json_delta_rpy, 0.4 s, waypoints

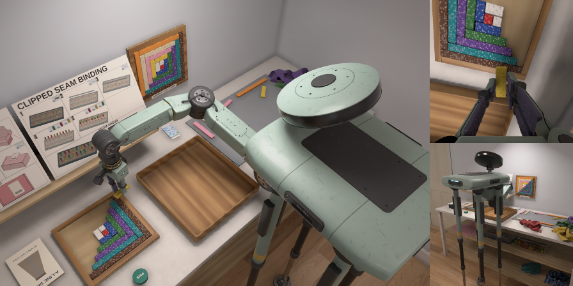R 566 432 119, -1 -1 -100, 95 31 -1, 21. Base. Camera -230 635 1203, 52 -42 -74, -61 -79 2

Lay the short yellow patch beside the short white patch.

{"arm": {"position": {"x": -18.7, "y": 95.1, "z": -26.4}, "rotation": {"roll": 0.4, "pitch": -0.3, "yaw": -8.1}, "grip": 0.09}, "base": {"forward": -0.1, "left": -0.3, "turn_left": 0.0}}
